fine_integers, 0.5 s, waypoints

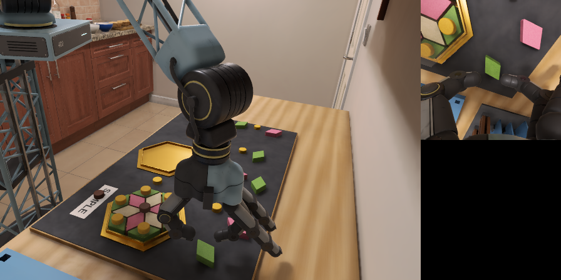R 630 -621 60, -1 0 -100, 100 -4 -1, 33, tips 0 -29 158, 30 124 157, 0 27 160, -30 124 157. Camera 610 -1037 478, 4 89 -46, 100 -2 5
62960,-62074,6027,-22591,-21673,114,3322,0,-2928,15805,3034,12447,15681,0,2724,15990,-3034,12427,15744

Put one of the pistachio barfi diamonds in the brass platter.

63486,-62325,3362,-22650,-21819,69,3316,0,-2940,15796,3034,12490,15644,0,2728,16071,-3034,12488,15710
